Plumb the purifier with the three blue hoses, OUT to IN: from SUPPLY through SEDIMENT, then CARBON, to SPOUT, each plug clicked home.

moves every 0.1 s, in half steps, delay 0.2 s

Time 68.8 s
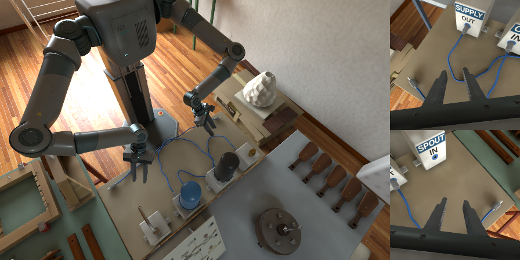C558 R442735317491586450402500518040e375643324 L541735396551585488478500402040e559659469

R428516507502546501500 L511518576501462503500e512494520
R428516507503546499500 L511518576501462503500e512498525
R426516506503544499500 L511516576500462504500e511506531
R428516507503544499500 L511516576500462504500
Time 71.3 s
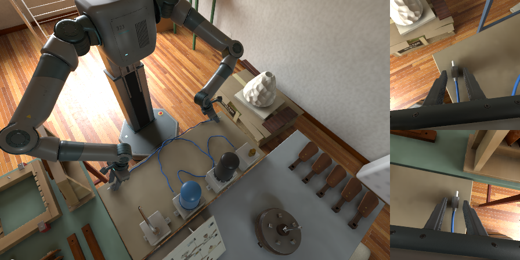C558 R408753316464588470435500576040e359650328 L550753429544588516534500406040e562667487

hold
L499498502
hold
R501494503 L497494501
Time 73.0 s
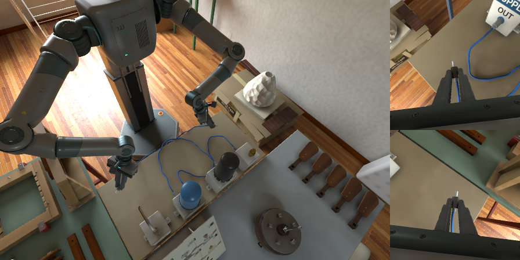C558 R422739310477588459408494539016e362642326 L539738403547588499498500400016e559659469

R542494477500454504500 L474494422500538500500
R541496474500454504500 L473496419500538500500
R540498476500454504500e511488497 L475498420497538501500
R542498477500454504500 L473500419497538501500
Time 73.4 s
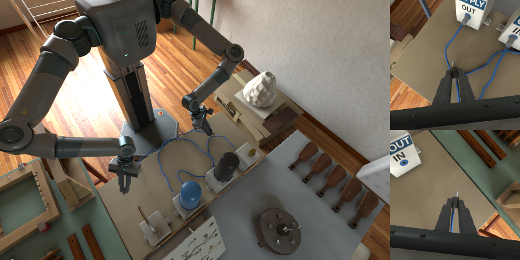C558 R429737306486588454401491513016e363640325 L535737389546588489476501403016e556656461

R542500477500456504500 L472500421497538501500
R542500477500456504500 L472502421500538500500
R540502476500454504500 L473502419500538500500e474488459
R542504477498454504500 L473504419500538500500e475488462
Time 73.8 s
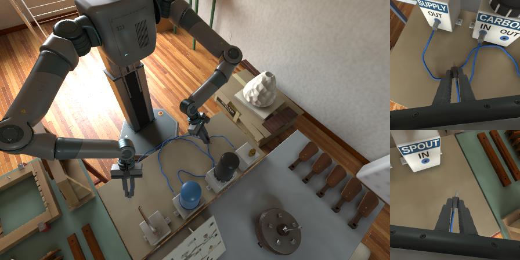C558 R436738301496588452402488487016e364638325 L530737376542588479455500411016e552654454

R540506476498454504500 L473506419497538501500e474490461
R543508475498456504500 L475510420497536501500e472498464
R544510474498458504500 L479510421497534501500
R544512469496464503500 L489512424499530502500
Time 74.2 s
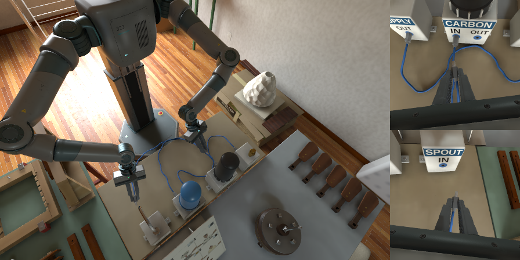C558 R443739297506587452409485461016e365637325 L526738361536588470436501423016e548652448

R541516466496472503500 L499516431500524500500
R535518469497482501500e539504496 L509518446500516500500
R528516474e536504497 L516516463
R517508482e526506498 L513510480
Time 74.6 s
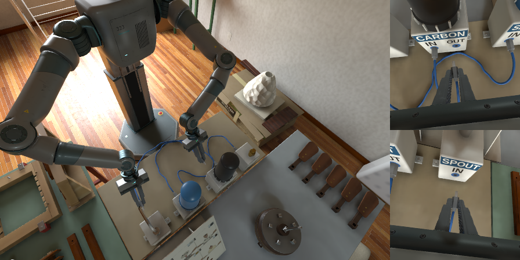C558 R450741291515587453420483442016e367637324 L523741348530589464423500436016e543652442

R509502491e519506499 L509504491
R503500499500500500500e512504499
Re507500499
L501498503
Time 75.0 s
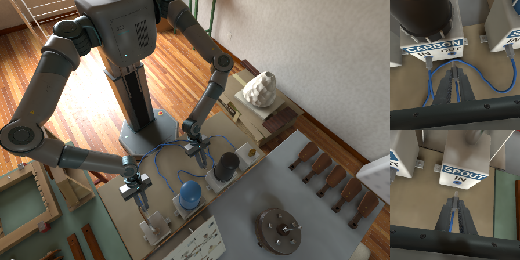C558 R454744287517587454422482439016e371638324 L525744342529589463421500438016e540653440

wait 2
R501496503
R506496497 L505498498498500499500
R515496485500498500500 L512498491
R520496479498496499500 L518498484
